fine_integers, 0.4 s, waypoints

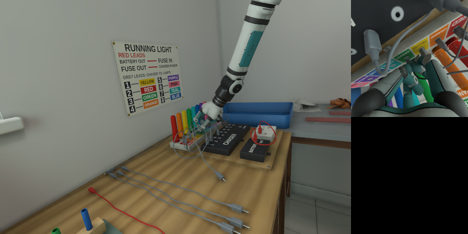R 686 -180 56, 61 10 -78, 78 7 62, 21, tips 0 30 96, 11 1 142, 11 -6 121, 4 -13 113, -11 2 141. Base. Camera 308 489 319, 59 -77 -24, -80 -58 -13
68644,-18015,5602,17617,19543,7174,2141,0,2968,9553,1142,95,14158,1092,-646,12101,369,-1325,11300,-1061,184,14101,0,0,0

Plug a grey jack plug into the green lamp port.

68616,-17967,5172,17661,19575,7137,2253,0,2761,9999,1742,-304,14157,619,-906,11648,1170,-1625,10100,-1706,-318,14069,2,-6,0
